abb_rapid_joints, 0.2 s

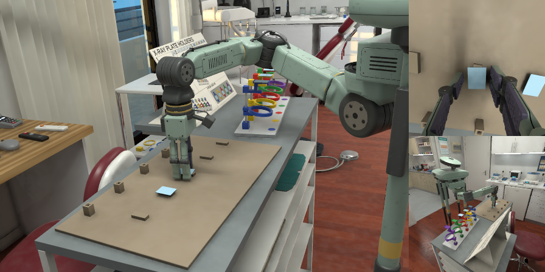R joints 15 108 -84 111 109 -89 67, 559 305 30, 0 0 -100, -48 88 0, 46. Torso joints 617. Base. Camera -137 894 468, 67 -64 -37, -71 -70 -7
MoveAbsJ [15.3,107.7,-83.8,110.6,108.9,-89.5,67.2], vmax, fine, tool0;
g_MoveTo 45.8;
Set_torso [616.8];
Set_base [0.0,0.0,0.0];

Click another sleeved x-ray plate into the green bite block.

MoveAbsJ [15.3,107.7,-83.8,110.4,108.9,-89.5,67.2], vmax, fine, tool0;
g_MoveTo 22.8;
Set_base [0.1,0.0,0.0];
